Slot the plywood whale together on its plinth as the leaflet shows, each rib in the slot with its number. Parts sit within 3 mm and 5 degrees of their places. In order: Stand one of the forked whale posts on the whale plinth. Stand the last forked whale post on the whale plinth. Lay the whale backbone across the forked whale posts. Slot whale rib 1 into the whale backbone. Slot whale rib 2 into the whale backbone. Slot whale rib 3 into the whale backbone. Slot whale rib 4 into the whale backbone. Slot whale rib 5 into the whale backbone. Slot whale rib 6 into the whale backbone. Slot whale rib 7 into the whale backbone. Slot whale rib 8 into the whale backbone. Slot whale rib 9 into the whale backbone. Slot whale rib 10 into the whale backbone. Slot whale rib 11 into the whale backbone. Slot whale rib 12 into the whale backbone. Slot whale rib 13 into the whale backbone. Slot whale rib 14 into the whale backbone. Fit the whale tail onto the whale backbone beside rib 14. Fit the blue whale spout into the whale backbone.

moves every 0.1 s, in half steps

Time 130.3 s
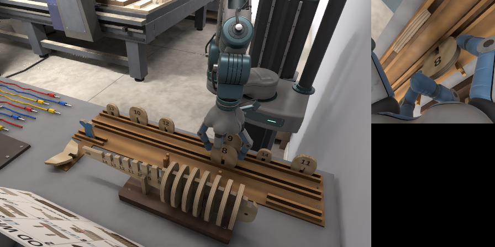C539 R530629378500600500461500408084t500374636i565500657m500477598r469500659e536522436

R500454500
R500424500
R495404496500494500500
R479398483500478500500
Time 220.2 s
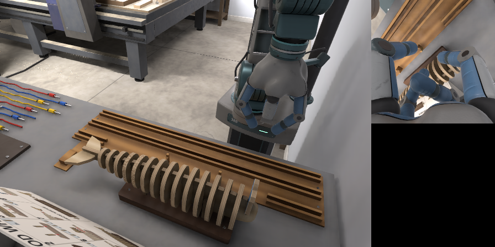C539 R546583351500600500461500408007t500451657i524500658m500477598r476500658e559523421

hold
hold
hold
hold
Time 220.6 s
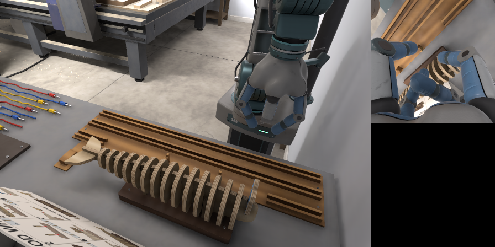C539 R546583351500600500461500408007t500451657i524500658m500477598r476500658e559523421

done
